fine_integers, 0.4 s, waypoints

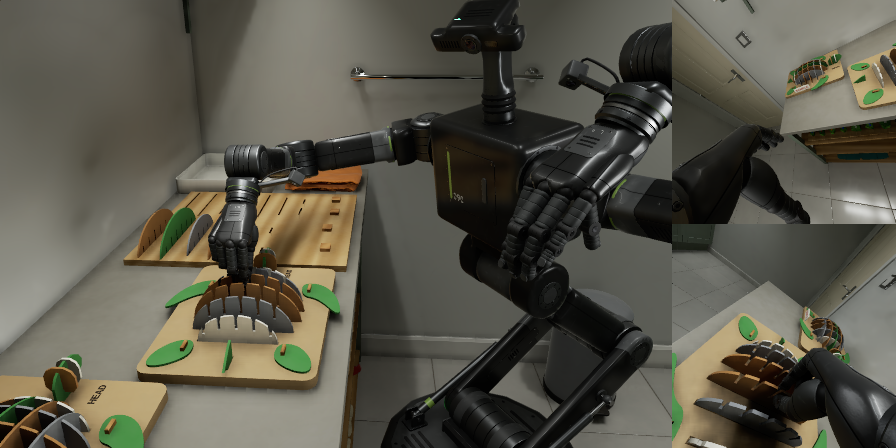R 587 -30 886, 2 8 -100, 56 82 7, 0, tips 15 38 125, 16 53 126, 7 44 68, -10 41 61, -21 40 55. L 378 472 1109, 0 0 -100, -100 0 0, 96, tips 15 12 123, 21 -106 124, 4 -106 125, -13 -107 122, -28 -104 102. Base. Camera 818 863 1362, -39 -84 -38, -90 43 -1
58671,-3025,88631,-9257,-29920,-1248,0,1526,3801,12454,1632,5325,12583,663,4415,6821,-958,4093,6108,-2124,4031,5476,37763,47207,110888,22188,-22201,6,9600,1503,1196,12309,2111,-10564,12424,400,-10618,12530,-1256,-10691,12154,-2816,-10435,10223,0,0,0

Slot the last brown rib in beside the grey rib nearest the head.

58714,-3075,88512,-9253,-29920,-1233,0,1515,3537,12444,1626,5551,12598,664,4420,6817,-967,4111,6101,-2094,4029,5460,37787,47214,110878,22196,-22207,10,9600,1502,1196,12309,2111,-10564,12424,400,-10617,12530,-1256,-10692,12154,-2816,-10435,10223,12,10,2
